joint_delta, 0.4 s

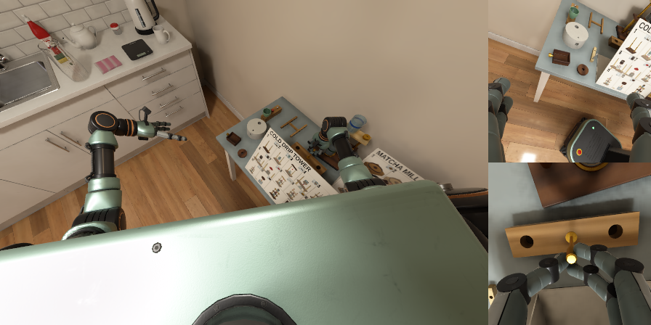R joints 13 25 67 23 -79 147, 483 -449 122, 5 -4 -100, -91 -41 -3, 0, tips 0 -9 145, 12 13 147, -12 4 144. L joints 19 22 83 66 -86 46, 574 217 314, 26 -70 -67, -75 -58 31, 126, tips 0 75 145, 12 -74 147, -12 -74 147. Torso joints 931. Base. Camera 115 -10 890, 42 -7 -90, -16 -99 0

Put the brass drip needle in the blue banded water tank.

R493510534509475510500t500508497i500490497m500498499 L500500501500500500500 B500500500
